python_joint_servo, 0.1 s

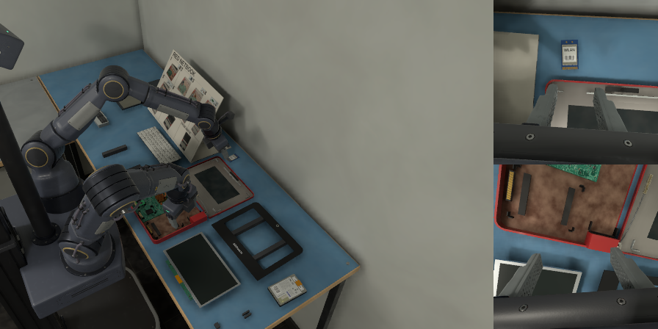R joints 43 15 50 128 -37 41 -79, 366 -193 93, 16 15 -98, 92 35 20, 84. L joints -29 58 -11 66 -28 48 36, 643 18 80, 36 7 -93, -1 -100 -8, 44. Torso joints 480. Base. Camera -8 -1016 1160, 44 58 -68, 83 -56 5
right.servo_j([0.743, 0.256, 0.877, 2.227, -0.650, 0.711, -1.374])
right.gripper.move(0.084)
left.servo_j([-0.506, 1.017, -0.200, 1.160, -0.480, 0.836, 0.630])
left.gripper.move(0.044)
torso.move(0.480)
base.move(0.000, 0.000, 0.000)

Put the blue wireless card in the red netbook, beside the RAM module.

right.servo_j([0.783, 0.210, 0.826, 2.221, -0.652, 0.666, -1.312])
left.servo_j([-0.466, 1.128, -0.217, 0.973, -0.465, 0.897, 0.641])
